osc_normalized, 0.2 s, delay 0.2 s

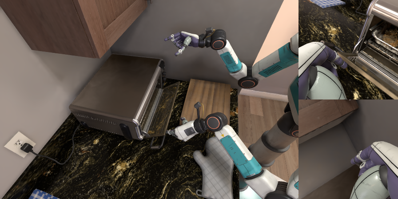R 596 -151 370, 72 62 -32, 69 -69 21, 65, tips 15 -10 122, 16 103 119, 6 36 87, -9 31 79, -18 32 71. L 509 136 103, 55 -50 -67, -56 -82 15, 60, tips 15 10 122, 15 -94 120, 6 -36 87, -9 -31 78, -18 -32 70. Camera 423 559 792, 29 -61 -74, -94 -33 -9

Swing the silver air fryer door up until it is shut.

[0.000, 0.001, 0.000, 0.000, 0.000, 0.000, -0.39, 0.000, 0.000, 0.000, 0.000, 0.000, 0.000, 0.000, 0.000, 0.000, 0.000, 0.000, 0.000, 0.000, 0.000, 0.000, 0.137, 0.005, 0.112, -0.009, -0.038, -0.005, -0.33, 0.000, 0.000, 0.000, 0.005, 0.006, 0.003, 0.000, 0.000, 0.000, 0.000, 0.000, 0.000, 0.000, 0.000, 0.000]
